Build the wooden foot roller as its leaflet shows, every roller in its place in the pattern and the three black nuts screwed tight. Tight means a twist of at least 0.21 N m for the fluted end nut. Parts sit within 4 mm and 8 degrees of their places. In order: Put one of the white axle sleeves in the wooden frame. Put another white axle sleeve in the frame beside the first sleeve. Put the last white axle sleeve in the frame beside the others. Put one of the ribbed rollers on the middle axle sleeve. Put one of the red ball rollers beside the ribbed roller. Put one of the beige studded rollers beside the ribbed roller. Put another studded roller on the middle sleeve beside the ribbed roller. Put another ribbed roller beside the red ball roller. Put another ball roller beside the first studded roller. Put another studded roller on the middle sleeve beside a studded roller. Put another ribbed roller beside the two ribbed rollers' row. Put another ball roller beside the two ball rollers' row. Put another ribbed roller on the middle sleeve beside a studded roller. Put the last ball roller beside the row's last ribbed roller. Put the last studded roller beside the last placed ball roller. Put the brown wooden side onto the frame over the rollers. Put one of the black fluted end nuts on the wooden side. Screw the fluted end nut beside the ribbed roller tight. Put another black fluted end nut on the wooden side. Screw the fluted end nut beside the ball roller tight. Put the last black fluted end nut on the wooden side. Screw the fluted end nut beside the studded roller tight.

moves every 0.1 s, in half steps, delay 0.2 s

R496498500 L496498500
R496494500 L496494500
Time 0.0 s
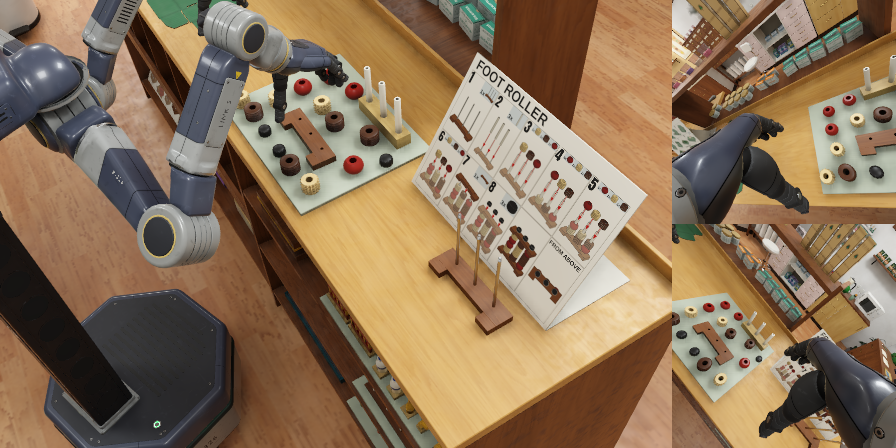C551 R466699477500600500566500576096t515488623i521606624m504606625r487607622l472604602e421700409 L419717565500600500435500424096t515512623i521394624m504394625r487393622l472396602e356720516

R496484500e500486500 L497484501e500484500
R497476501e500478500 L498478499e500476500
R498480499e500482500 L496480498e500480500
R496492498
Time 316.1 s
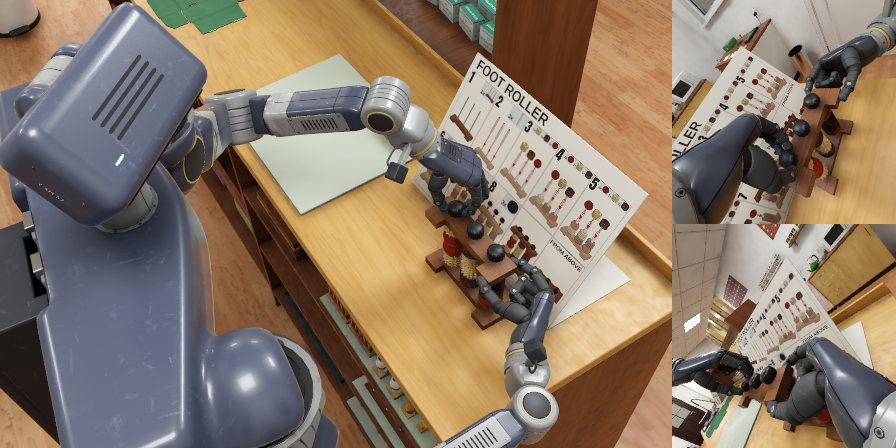C551 R542745414449500586586501551033t515513624i515578625m506545563r490543556l478542551e480742314 L527738445500600501407499537022t516472624i524435625m506435625r490458557l478459552e434708482

L500500500499602502500t499485496i499506499
L501498498498604499500t500483495i498507498m500509497
L499498497498606499500t500482494i498508498e589456483
L499500497500606500500t499482495
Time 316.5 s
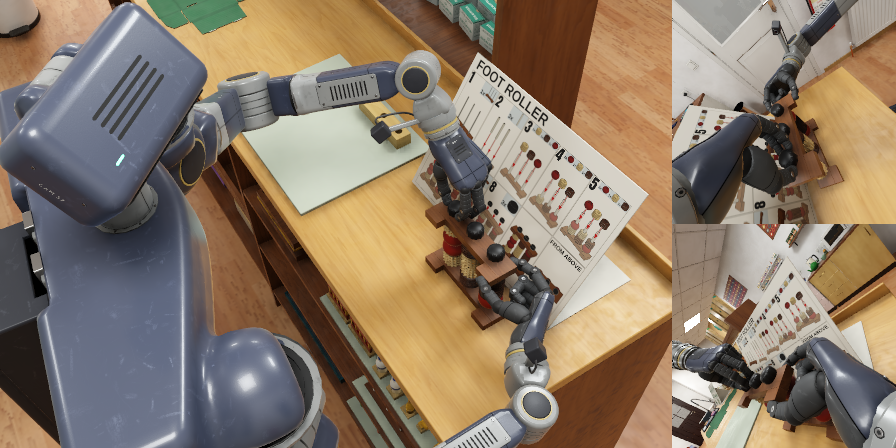C551 R542745414449500586586501551033t515513624i515578625m506545563r490543556l478542551e480742314 L527738445500600501458499591022t516472624i524435625m506435625r490457556l478458551e448702481

L499500497502604501500
L499498497501594503500t499488497i499505499m500506498e587454457
L499498497501562503500t500497500i500501500m500501500
L497500496500518500500t500501500i500499500m500499500
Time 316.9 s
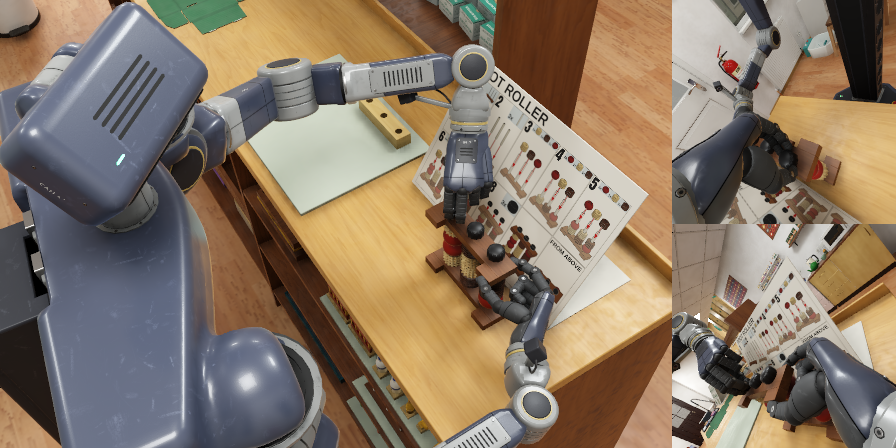C551 R542745414449500586586501551033t515513624i515577625m506545563r490543556l478542551e480742314 L527738445501600500533500594022t516472624i523435625m506435625r490457556l478458551e466692475

L497500496503458499500t500502500i500498500m500497500
L496500498502414501500t499503500i500496500m500496500e431536535
L496500500500396500500t499504500i500495500m500494500r500500501l500500501
L497498501500392500500t499504500r500500503l500502504e408544532
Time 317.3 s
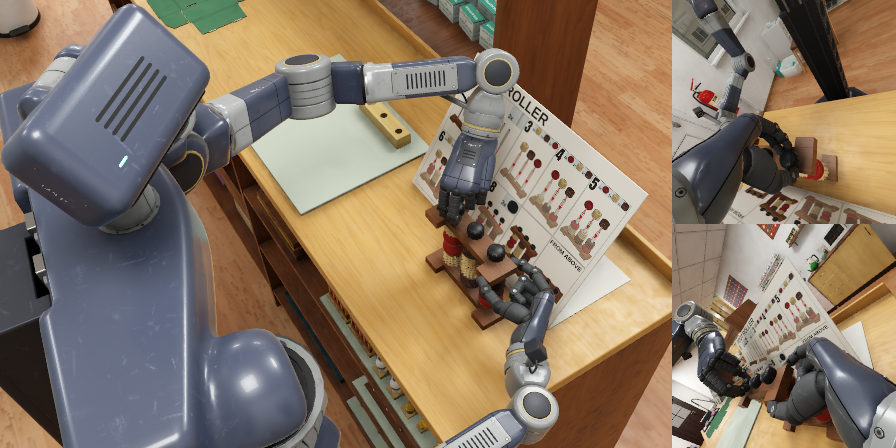C551 R542745414449500586586501551033t515513624i515577625m506545563r490543556l478542551e480742314 L527738445500600501519499598029t516475625i524432625m506432625r490457556l478458551e461694477

L498498499498392499500i500497500r500501503l500501503
L499500497499394497500r500502507l501502505e417536514
L499500497500396500500m500498500l501500503
L497498496500398500500r500500504l500500503e448538490
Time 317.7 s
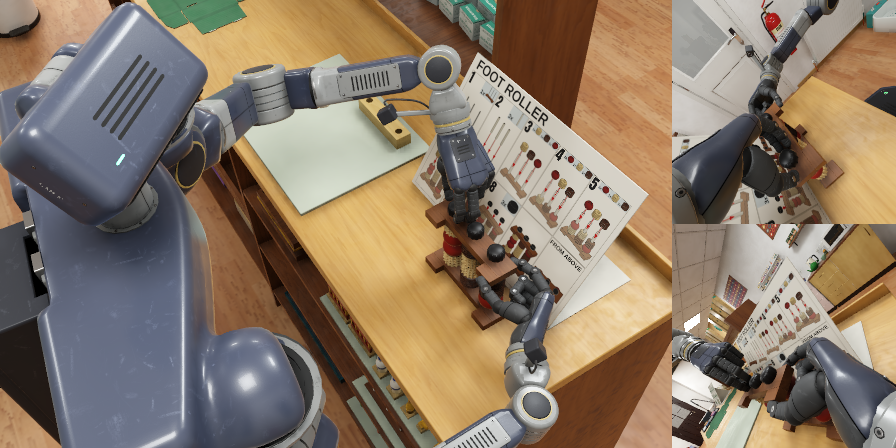C551 R542745414449500586586501551033t515513624i515578625m506545563r490543556l478542551e480742314 L527738445500600500451500587036t516479625i524428625m506428625r490458559l478460554e441704482

L497500496500398500500r500500502l500500502e470548477
L498498499501398498500r500500502
L498500499500396500500
L499500497500394500500l501500501
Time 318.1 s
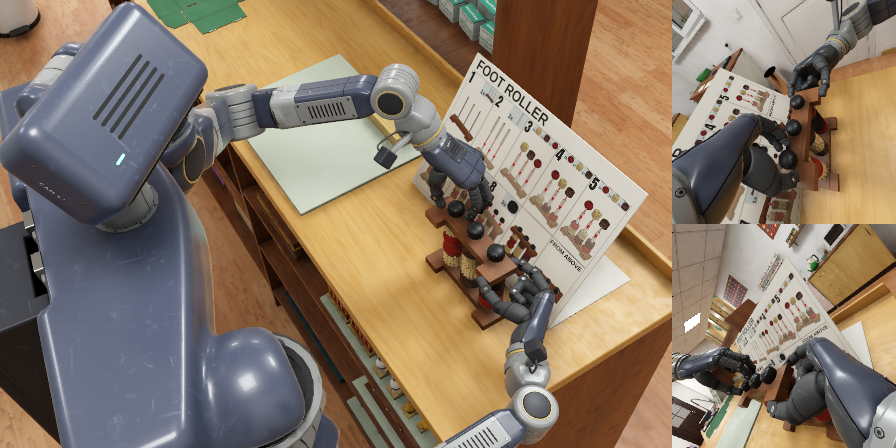C551 R542745414449500586586501551033t515513624i515578625m506545563r490543556l478542551e480742314 L527738445500600500404499528037t515479625i524427625m506427625r490459565l478460558e434712479

L498500499502394501500
L498500499502392501500t500495500i500504500m500504500e581502469
L498500499502392501500
L498500499502400501500t500495500i500505500m500504500e590494456
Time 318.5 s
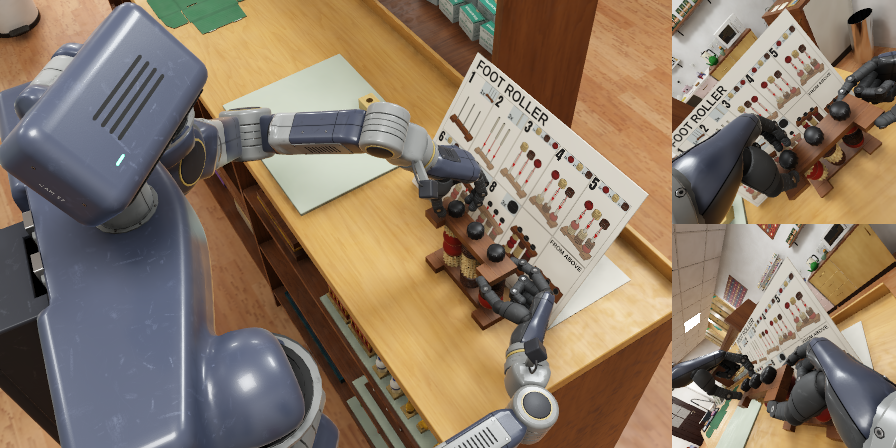C551 R542745414449500586586501551033t515513624i515578625m506545563r490543556l478542551e480742314 L527738445500600499412500452037t515479625i524427625m506427625r490459566l479460559e445716472

L495500497501436503500t500495500i500505500m500504500
Li500504500m500504500
Lt499500500i500501500m500502500
L496500500502500501500t500488496i499505498m500505498r500500499l500500499
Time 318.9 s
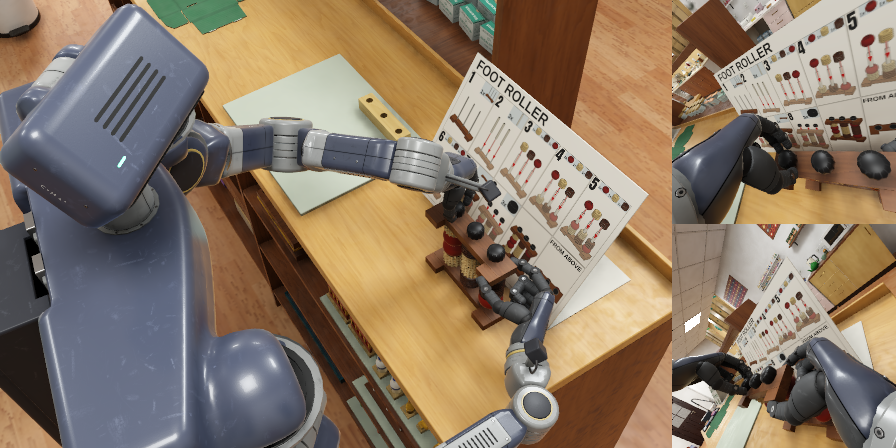C551 R542745414449500586586501551033t515513624i515577625m506545563r490543556l478542551e480742314 L527738445501600500453500412026t516473625i524433625m506432625r490459566l479460559e457716466

Lt502476492i498510497m500509496r500500497l500500497
Lt502473490i498512496m500511495
L497498501500506500500t502475492m500511496r500500497l501500498
L499498502500544500500t502476492r500500497l501499498
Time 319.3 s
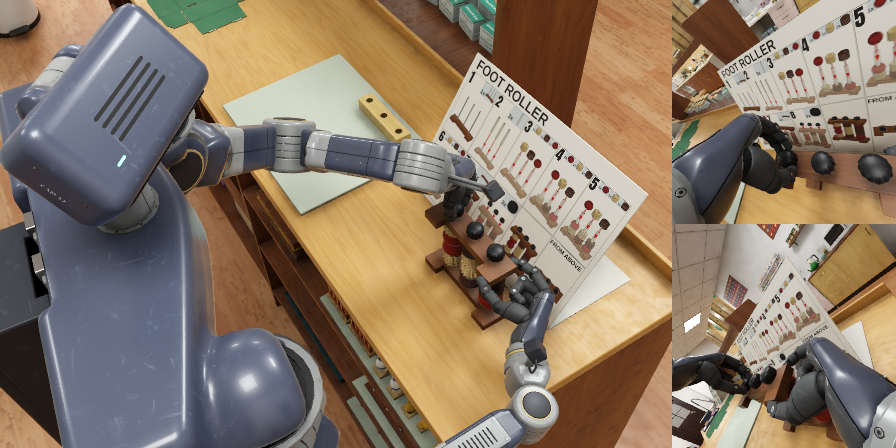C551 R542745414449500586586501551033t515513624i515578625m506545563r490543556l478542551e480742314 L527738445500600500453501412022t516471624i524434625m506433625r490459564l479460557e457716466

L499498502499584502500t501477492l500500498e432496545
L497500501499600502500t501478492i499511497m500510496r500500497l500500498
L497500501500604500500t501480493i499510497m500509497l500500498e416486545
L498500499501606498500t501481494i499509498m500508497r499500497l500499498
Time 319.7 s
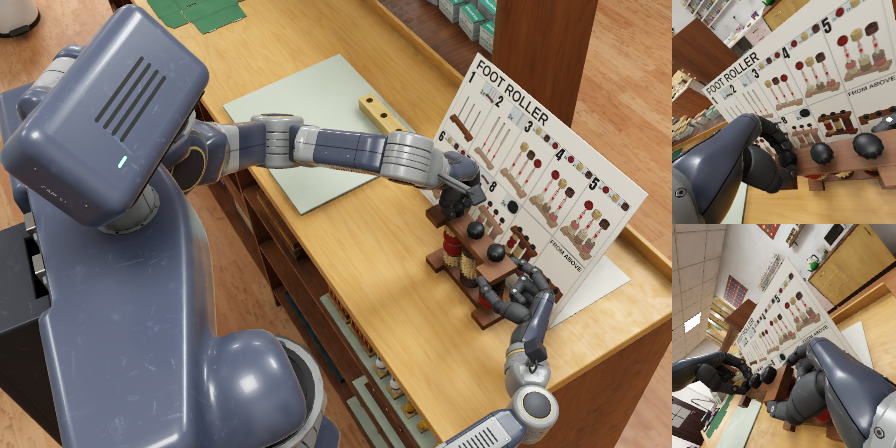C551 R542745414449500586586501551033t515513624i515578625m506545563r490543556l478542551e480742314 L527738445499600500416499445022t516471624i524435625m506434625r491460560l479460554e445715473

L498498499498606499500t501482495l500499498
L498498499498604499500i498508498r500499498
L498500499498602499500t500484495m500507498l500499499
L498500499498600499500i498507498l500499499
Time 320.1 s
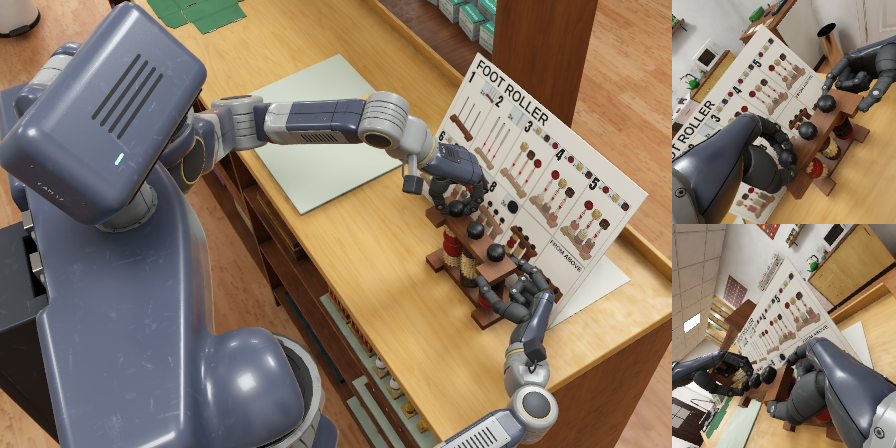C551 R542745414449500586586501551033t515513624i515578625m506545563r490543556l478542551e480742314 L527738445499600501401499511022t516471624i524435625m506434625r490460558l479459552e434710480

L499498497498600499500t500485496i499507498m500506498r500499499
L499498497500602500500
L499500497500604500500t500484495i499508498m500507498r499499499
L499500497499606502500e589456487
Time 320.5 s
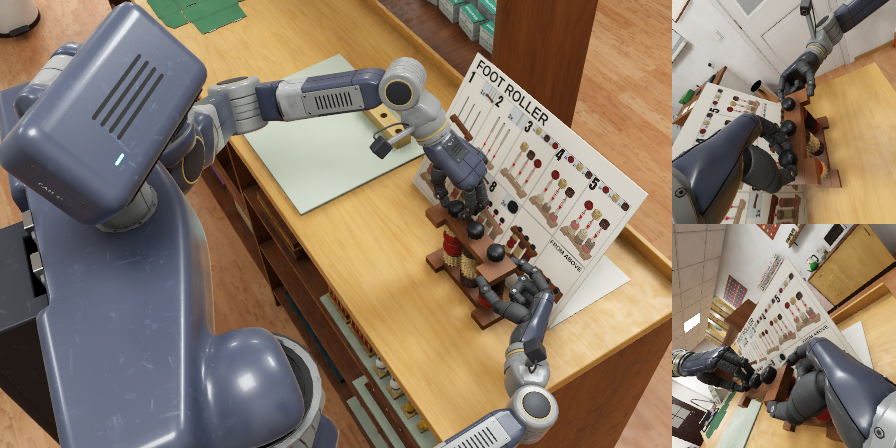C551 R542745414449500586586501551033t515513624i515577625m506545563r490543556l478542551e480742314 L527738445500600501435499576023t516472624i524435625m506433625r490458557l478458551e441704482

L499498497499606502500
L500498496499604502500
L498498495500602500500t500486496i499506498m500506498r500499500e592452457
L498498495500576500500t500494498i500503499m500502499
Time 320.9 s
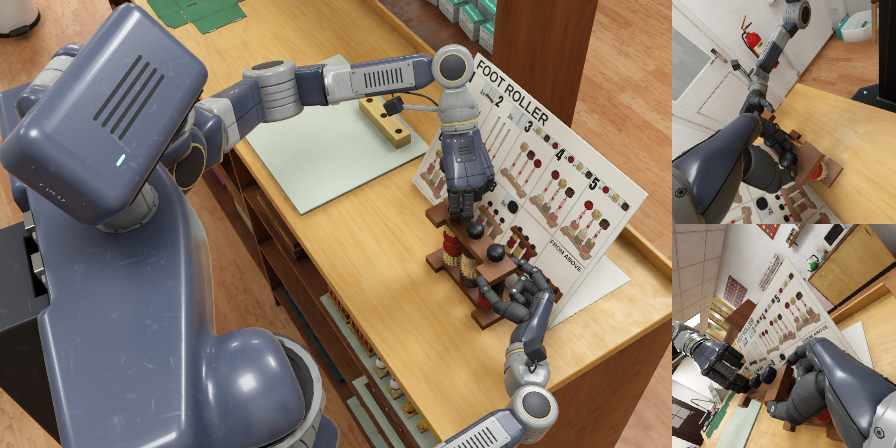C551 R542745414449500586586501551033t515513624i515577625m506545563r490543556l478542551e480742314 L527738445500600500517500599023t516472624i524435625m506434625r490458556l478458551e460695478

L497498496500540500500t499500500i500499500m500499500r500501500
L497500496502482501500t499501500i500498500m500498500r500501500
L497500496502428501500t499502500i500497500m500496500
L496500500500400500500t499503500i500496500m500495500e416542541
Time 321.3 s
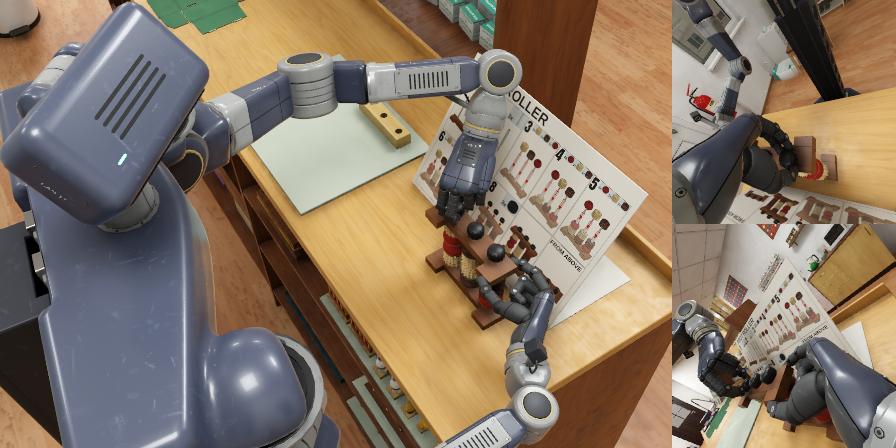C551 R542745414449500586586501551033t515513624i515577625m506545563r490543556l478542551e480742314 L527738445500600500543499590026t517474624i524433625m506433625r490458556l478458551e467691474

L496498500500392500500t500505500i500495500r500500503l500501503
L496498498500392500500r500501504e407540529
L499498497499392497500r500503504l501502506
L501502498498394499500m499497501r500501505l500501503
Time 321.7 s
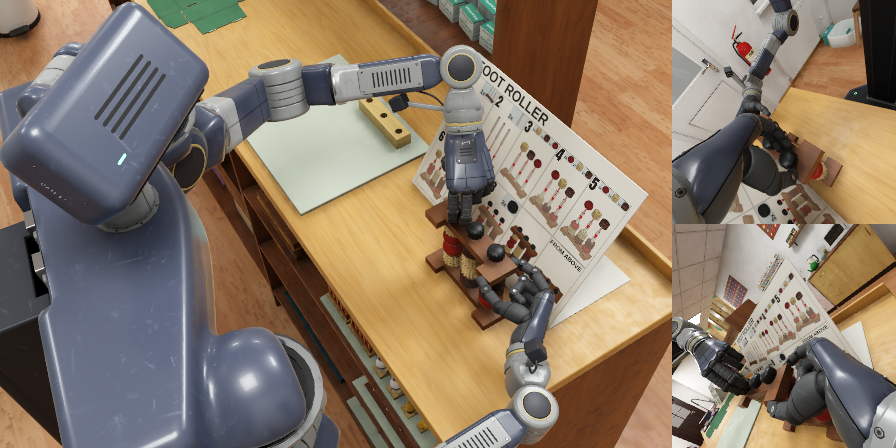C551 R542745414449500586586501551033t515513624i515578625m506545563r490543556l478542551e480742314 L527738445499600501477499597034t516478624i524429625m507429624r490458558l478459552e448700482

L499500497498398499500m500498501r500500504l500500503
L496498498500398500500r500499503l500500502e459542482
L496498498500398500500r500500502
L499498497500396500500t499500500r500500502
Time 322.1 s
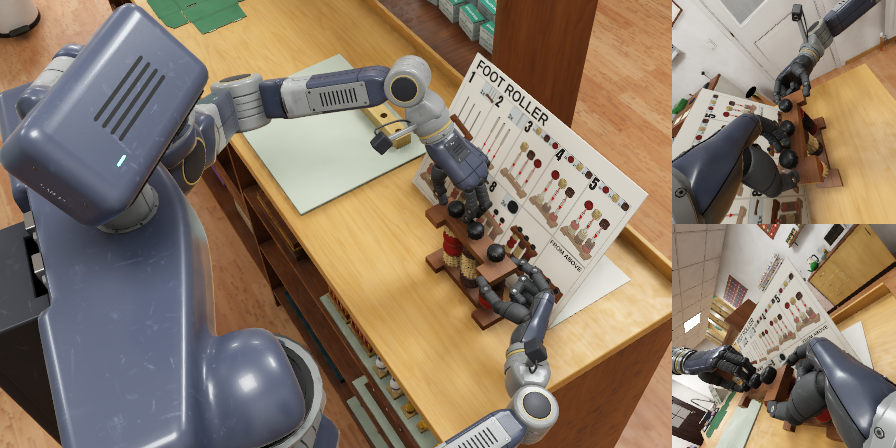C551 R542745414449500586586501551033t515513624i515578625m506545563r490543556l478542551e480742314 L527738445500600500411499545037t516480624i524428625m506427626r490460564l478460557e434709481

L499500497502396501500m500501500l501500501
L499500497502394501500
L498500499502392501500t500499500m500502500l501501501e574514465
L498500499502392501500t500495500i500504500m500506500l500501501e587498465
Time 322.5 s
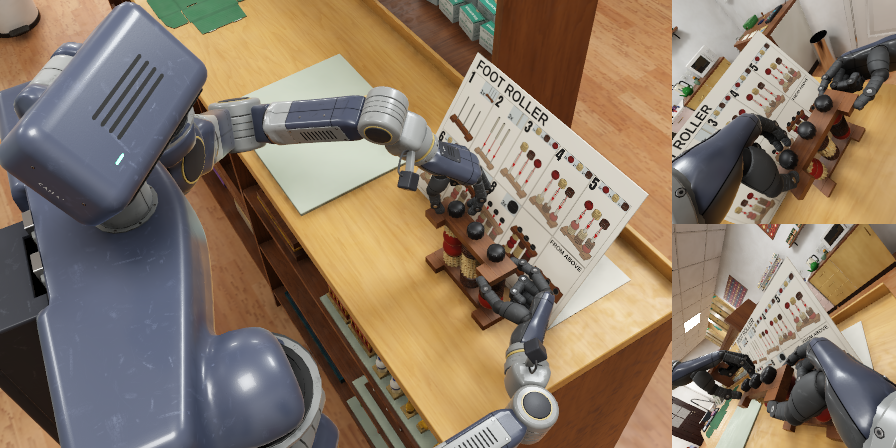C551 R542745414449500586586501551033t515513624i515578625m506545563r490543556l478542551e481742314 L527738445500600500405500469037t515480624i524428625m506427626r490460566l479460559e439715475

L497500501502392501500t500495500
L497500501502420501500t500495500i500504501m500506500
L495500497502464501500t500495500i500504500
L496500500501490503500t501500500i500502500m500501500
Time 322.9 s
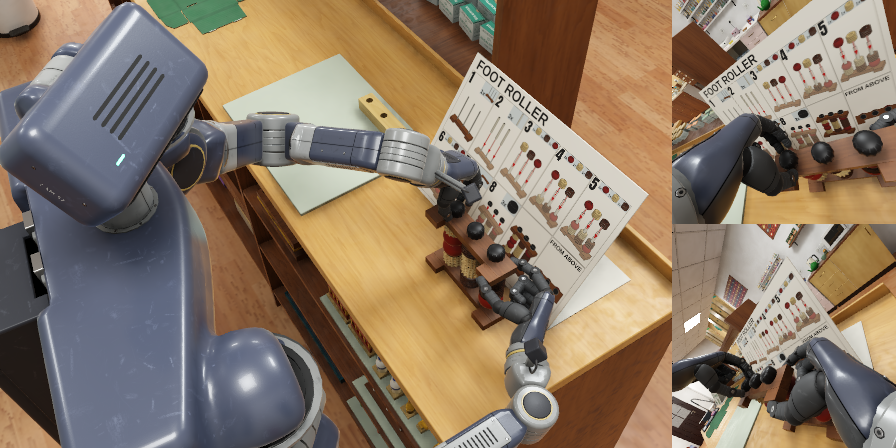C551 R542745414449500586586501551033t515513624i515577625m506545563r490543556l478542551e480742314 L528738445501600500450500414028t515475624i524431625m506433626r490460566l479461560e455716466

L496500500501498503500t502486496i499506498m500508496r500500499l500500499
Lt502475491i498511496m499514494r500500497l501500497
Lt502473490i498512496m499514494
L498500499500528500500t501483495i499507498m499509496r500500497l501499497e481494522
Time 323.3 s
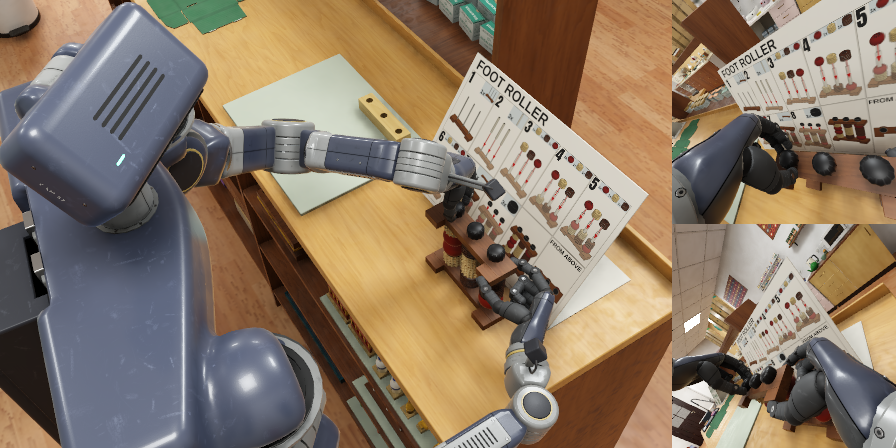C551 R542745414449500586586501551033t515513624i515578625m506545563r490543556l478542551e480742314 L527738445500600500454500411023t516472624i524435625m506435625r490460565l479461558e457716466

L497500501500570500500t501485496m500509497r500500497l501499497
L497500501500596500500t500485496i499506499e420492550
L498500499500604500500m500508497r500500497l500500498
L498500499500606500500t500483495i499507498m500509497l500500498
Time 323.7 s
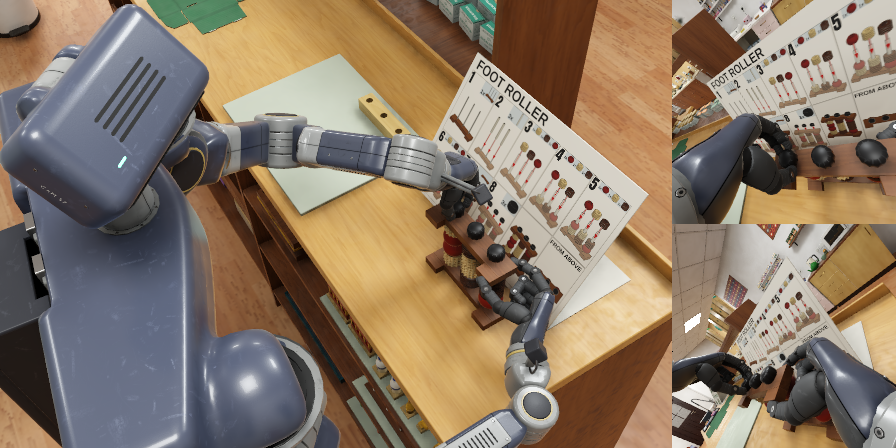C551 R542745414449500586586501551033t515513624i515578625m506545563r490543556l478542551e480742314 L527738445500600500421500439023t516472624i524435625m506435625r490460561l479460555e447715473

L498500499500606500500t500482495r500499497l500500498
L498500499500604500500l500499498e461468534
L498500499498602499500t500483495r500499498
L498500499498600499500i499506498r500499499
